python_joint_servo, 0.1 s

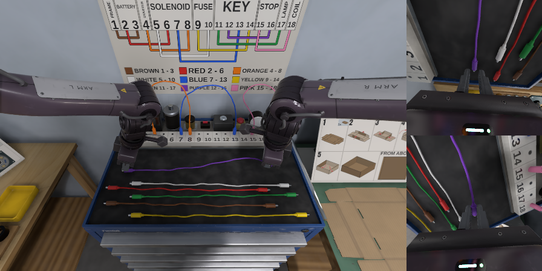R joints 112 36 -125 101 -66 2 -100, 523 -206 66, 17 -10 -98, 94 -29 19, 11. L joints 107 23 -130 85 -77 8 -121, 529 254 42, -1 37 -93, -100 -2 0, 18. Torso joints 832. Base. Head 0 46. Camera 138 0 584, 70 0 -72, 0 -100 0
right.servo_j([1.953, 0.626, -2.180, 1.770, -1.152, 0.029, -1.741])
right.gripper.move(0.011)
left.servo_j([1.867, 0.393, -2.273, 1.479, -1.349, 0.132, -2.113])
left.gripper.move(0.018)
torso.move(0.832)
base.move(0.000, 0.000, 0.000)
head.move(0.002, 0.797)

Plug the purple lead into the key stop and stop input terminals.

right.gripper.move(0.000)
left.servo_j([1.831, 0.378, -2.277, 1.447, -1.335, 0.127, -2.092])
